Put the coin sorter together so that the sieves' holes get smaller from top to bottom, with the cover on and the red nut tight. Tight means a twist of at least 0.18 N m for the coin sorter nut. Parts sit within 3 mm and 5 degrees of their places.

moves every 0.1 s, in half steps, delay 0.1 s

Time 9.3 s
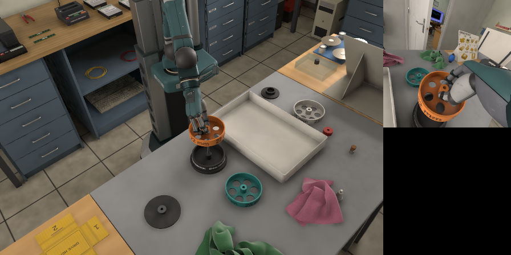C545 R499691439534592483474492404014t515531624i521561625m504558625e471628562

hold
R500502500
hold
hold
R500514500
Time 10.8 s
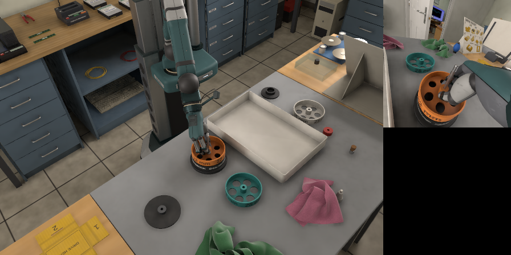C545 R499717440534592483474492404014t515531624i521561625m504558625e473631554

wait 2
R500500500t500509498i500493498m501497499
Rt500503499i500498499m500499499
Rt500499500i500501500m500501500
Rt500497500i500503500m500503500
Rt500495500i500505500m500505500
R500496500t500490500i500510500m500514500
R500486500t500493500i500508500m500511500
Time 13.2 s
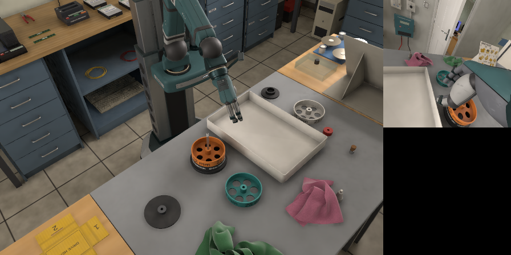C545 R529690455535593490498490400036t515521624i521572625m504572625e475626569

R601516551501478502500
R600516549498478501500
R598514548498478501500
R599514550498478501500
R599516552498478501500
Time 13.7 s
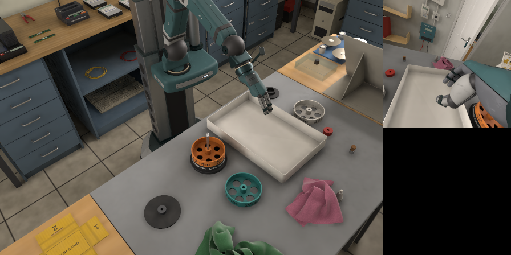C545 R555695468535594497519489403036t515521624i521572625m504572625e481627569

R599516552498478501500
R599514550500480500500
R599516550500480500500
R594524549498480501500
R587534547498482499500
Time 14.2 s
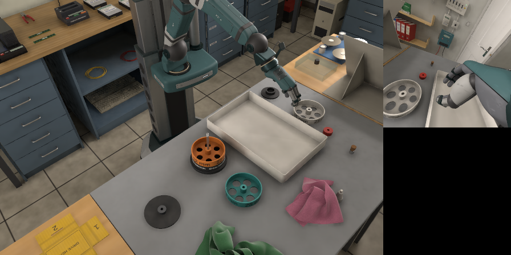C545 R581699481534594503539489409036t515521624i521572625m504572625e490630566

R579546541499486498500
R567556534500488500500
R550554527500490500500
R533546519499494498500
R518530511
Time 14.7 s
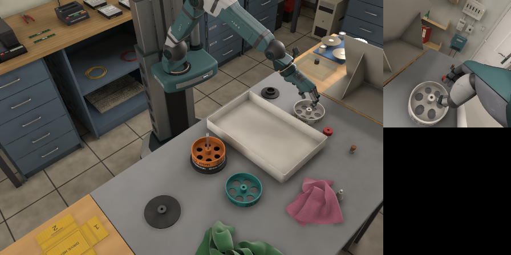C545 R600712491533594506551488415036t515521624i521572625m504572625e501635563

R508516506500498500500
R503506503
hold
hold
hold
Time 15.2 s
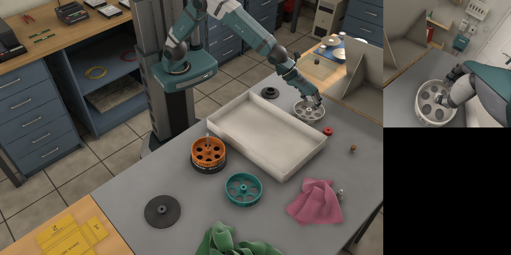C545 R603716493533594507552488416036t515521624i521572625m504572625e504637562

R500514500
R500530500
R501544502
R501548502
R500536500
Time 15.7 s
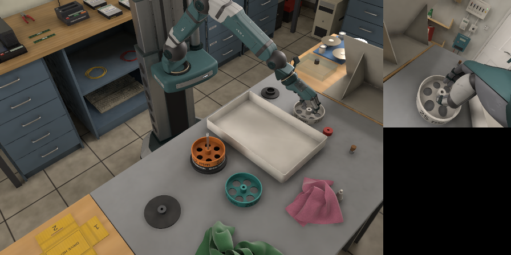C545 R603723493533594507552488416036t515521624i521572625m504572625e505638561

R499520498
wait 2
R500500500
hold
Rt500505500i500495500m500496500
hold
Ri500495500m500496500
